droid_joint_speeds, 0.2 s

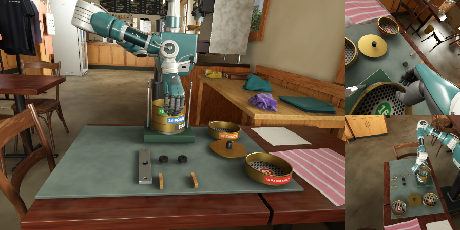R joints 115 46 -120 125 76 -64 76, 445 -91 153, -27 -2 -96, 96 10 -27, 23, tips 15 28 124, 21 65 125, 4 65 125, -12 66 121, -28 68 109. Torso joints 624. Base. Camera 1225 -332 412, -90 27 -33, 27 96 6

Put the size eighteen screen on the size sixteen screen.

[0.17, 0.04, 0.14, 0.00, 0.28, -0.14, -0.14, 0.77, 0.000, 0.000, 0.000, 0.000, 0.000, 0.000, 0.000, 0.000, 0.000, 0.000, 0.000, 0.000, 0.000, 0.000, 0.000, 0.000, 0.000, 0.000, 0.00]
